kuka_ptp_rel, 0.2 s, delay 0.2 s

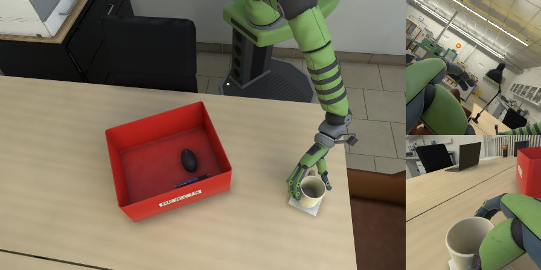R joints 19 53 1 91 68 -61 8, 731 -560 70, 58 -31 -75, -32 -94 15, 105, tips 15 -18 144, 23 102 144, 6 103 144. L joints 2 20 -10 137 -69 -73 76, 515 84 371, 5 -98 -18, -92 3 -40, 118, tips 15 27 141, 23 -110 144, 6 -110 144. Torso joints 460. Camera 837 -1009 978, -46 27 -84, 58 81 -6

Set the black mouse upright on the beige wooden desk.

R: GRIP(110.0)
R: SET_thumb({thumb_x -0.3, thumb_y 1.0, thumb_z -0.2})
R: SET_middle({middle_x 0.0, middle_y -1.1, middle_z 0.2})
